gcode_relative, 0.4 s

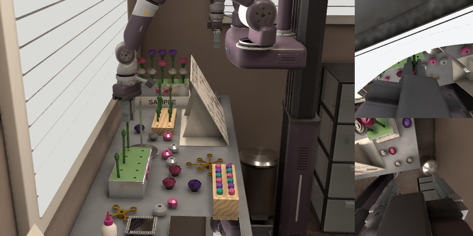R 174 -529 272, 0 0 -100, 0 -100 0, 94. L 486 282 185, 0 0 -100, -50 -87 0, 13. Base. Camera 236 1750 741, 5 -93 -35, -100 -6 0

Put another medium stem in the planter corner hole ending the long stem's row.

T2 G91 G1 X0.0 Y-0.4 Z-12.7 A0.0 B0.0 C0.0 S0.5
